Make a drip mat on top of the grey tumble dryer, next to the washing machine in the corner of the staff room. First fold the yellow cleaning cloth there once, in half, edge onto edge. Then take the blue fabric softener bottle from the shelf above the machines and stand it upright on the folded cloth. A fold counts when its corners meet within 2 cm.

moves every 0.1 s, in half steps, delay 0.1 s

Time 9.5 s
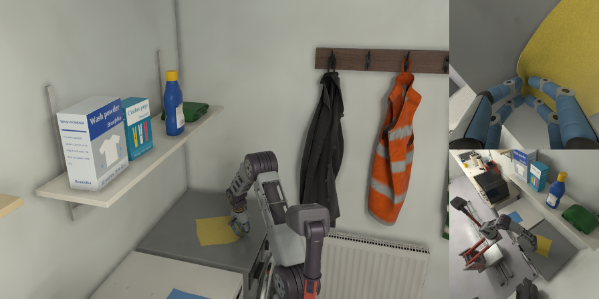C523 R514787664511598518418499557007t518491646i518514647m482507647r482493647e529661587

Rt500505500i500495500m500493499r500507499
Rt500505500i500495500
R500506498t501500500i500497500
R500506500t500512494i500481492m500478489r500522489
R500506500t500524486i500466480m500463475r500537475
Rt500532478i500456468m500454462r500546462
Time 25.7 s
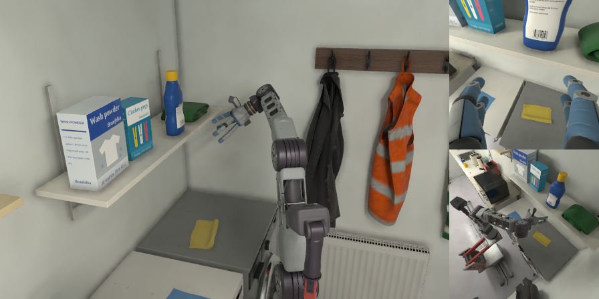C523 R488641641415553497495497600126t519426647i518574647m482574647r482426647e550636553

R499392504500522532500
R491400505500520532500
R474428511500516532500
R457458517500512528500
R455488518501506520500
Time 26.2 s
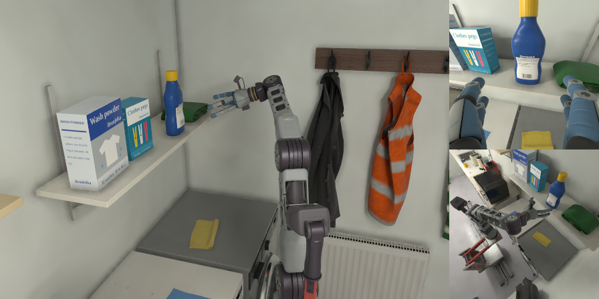C523 R484616643405528512512499599126t519426647i518574647m482574647r482426647e552634548

R466500512500502512500
R483504508
R494502503
hold
hold
R484506500502502502500t500501500i500499500m500499500r500501500
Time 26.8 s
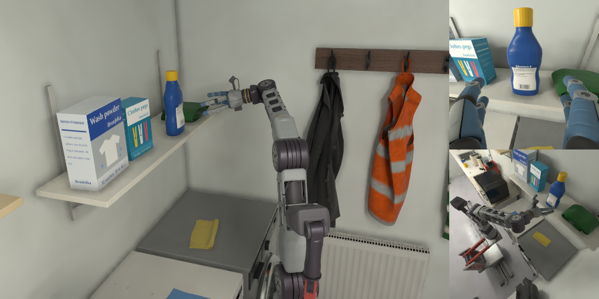C523 R478616646403521514514500599126t519426647i518574647m482574647r482426647e550634548

R466510502502506502500t500507502i500490503m500490503r500510503
R443514503500510500500t500501500i500499500m500499500r500501500
R431516505500512500500t500504501i500494502m500495502r500505502
R418520507500510500500t500510502i500485503m500485503r500515503
R418520511500508500500t499500500i500499500m500499500r500501500
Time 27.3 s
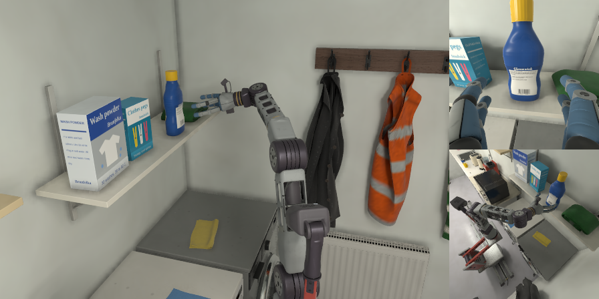C523 R468618646404520519519500598123t519430648i518569648m482569648r482431648e548633546

R421518516t500504501i500493501m500493501r500507501
R429514515t500493497i500511496m500511496r500489496
R442514515500502500500t500495498i500509497
R452510512
R461508509
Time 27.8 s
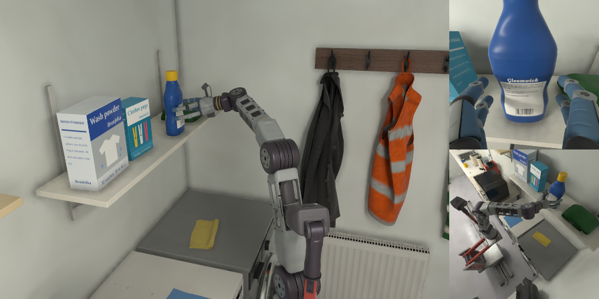C523 R448623650405520523523500597124t518430647i518569647m482569647r482431647e540636551

R469508508m500501500r500499500
R483504504
hold
hold
hold
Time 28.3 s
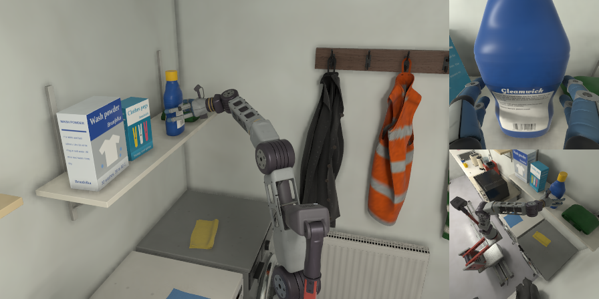C523 R443624651405520523524500597124t518430647i518570647m482571647r482429647e538637553

Rt500502500i500498500m500499500r500501500
Rt500505500i500495500m500495500r500505500
Rt500505500
Rt500504500i500496500m500496500r500504500
Rt500503500i500496500m500496500r500504500
Ri500496500m500496500r500504500
Rt500502500i500496500m500496500r500504500
Rt500503500i500496500m500496500r500504500
Rt500503500i500496500m500496500r500504500
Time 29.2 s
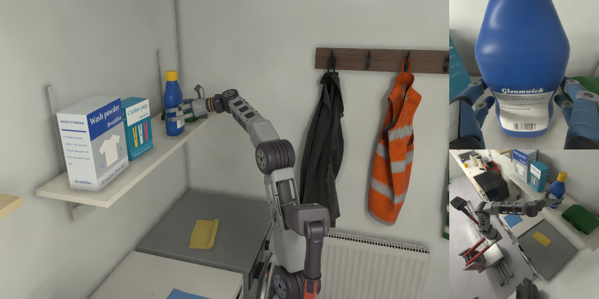C523 R443624651405520523524500597109t518437647i518561647m482562647r482438647e538637553

Rt500503500i500496500m500496500r500504500
Rt500503500i500496500m500496500r500504500
Rt500503500i500496500m500501500r500499500
Rt500505501i500491501m500492501r500509501
Rt500519501i500472500m500470500r500530500
Rt500532499i500453494m500452494r500548494
Rt500536497i500449491m500448491r500553491
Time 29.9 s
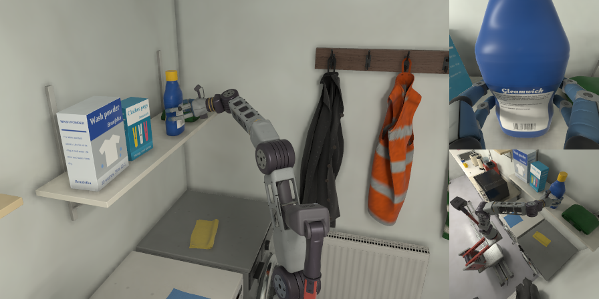C523 R443624651405520523524500597096t518442647i518555647m482556647r482444647e538637553

hold
hold
Ri500451491
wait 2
R506486499
R517472496
R536462491
